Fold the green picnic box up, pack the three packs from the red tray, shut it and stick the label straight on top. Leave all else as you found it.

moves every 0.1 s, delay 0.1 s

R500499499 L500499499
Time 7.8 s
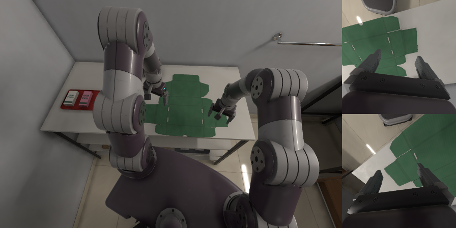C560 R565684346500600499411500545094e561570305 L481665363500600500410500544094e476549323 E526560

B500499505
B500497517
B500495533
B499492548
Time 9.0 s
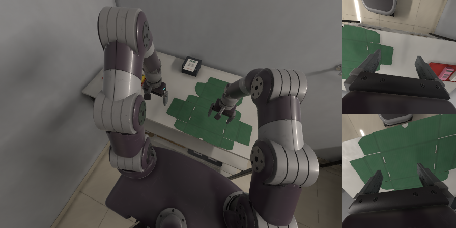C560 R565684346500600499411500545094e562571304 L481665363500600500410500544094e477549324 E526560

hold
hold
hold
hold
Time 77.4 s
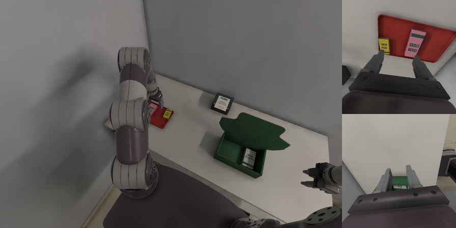C555 R644674286509598518453520414040e601562257 L473685399507599510412501547078e472572347 E529554

L470537520499500502500
L484529510
L493514503
L497503500
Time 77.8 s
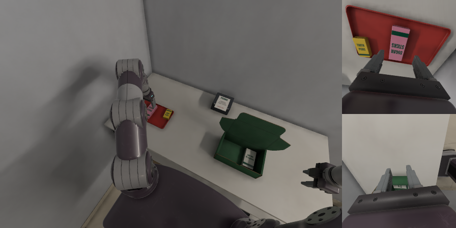C555 R644674286509598518453520414040e601562256 L463696406505600508412501547078e465587353 E529554

hold
hold
hold
hold
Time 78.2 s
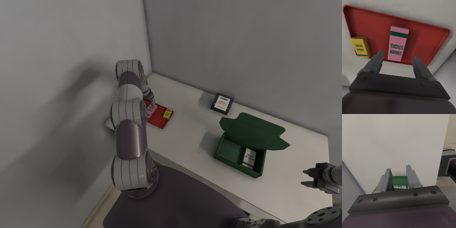C555 R644674286509598518453520414040e601562257 L462697406505599509412500547078e464588354 E529554

hold
L501499499
hold
hold
hold
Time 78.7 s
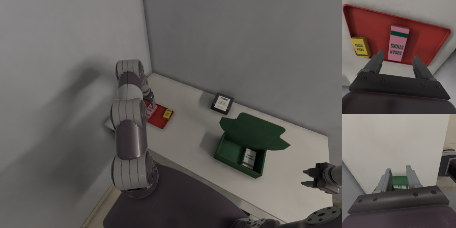C555 R644674286509598518453520414040e601562257 L462697406505599509412500547078e464588354 E529554

L503511494500501500500
L505522491500502500500
L504527493
L501526498
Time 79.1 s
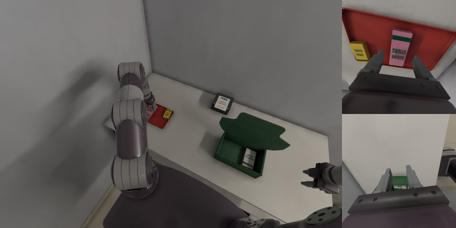C555 R644674286509598518453520414040e601562257 L464703404505600509412500548078e465591355 E529554

L500521499
L499514499
L500507498
hold
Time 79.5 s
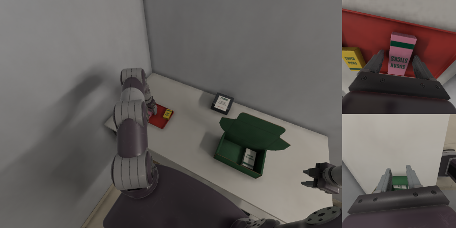C555 R644674286509598518453520414040e601562256 L464712404505600508412500548078e465598356 E529554

hold
L499498499500500500470
hold
L500499500
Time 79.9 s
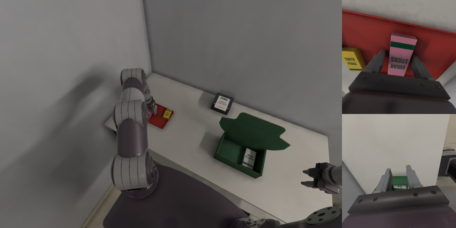C555 R644674286509598518453520414040e601562257 L464712404505600509412500548057e465599356 E529554

hold
hold
hold
L500471499
L502444497
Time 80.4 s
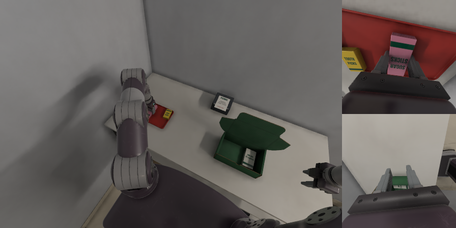C555 R644674286509598518453520414040e601562257 L464712404505600509412500548049e465599357 E529554

L512437490
L525447481
L539466472
L550484466
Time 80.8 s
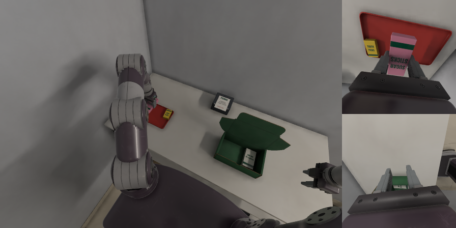C555 R644674286509598518453520414040e601562257 L469689401505599509412500548049e469578350 E529554

L553495463
L554499462
L555500462
L555499462
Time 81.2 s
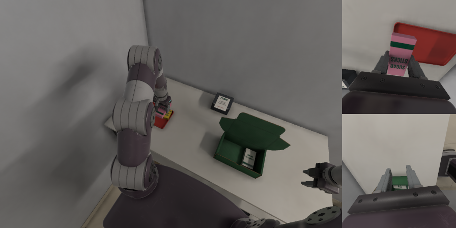C555 R644674286509598518453520414040e601562257 L491685385504599509412499548049e482569342 E529554

L555499461
L554499462
L555500461
L555500462
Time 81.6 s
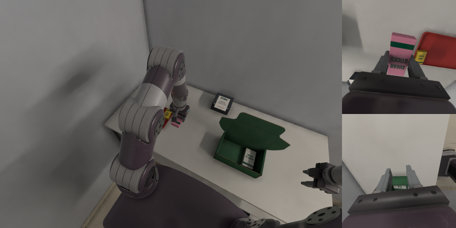C555 R644674286509598518453520414040e600562257 L515685370504599509412499548049e498566335 E529554

L556500463
L557500464
L558502466
L558503468
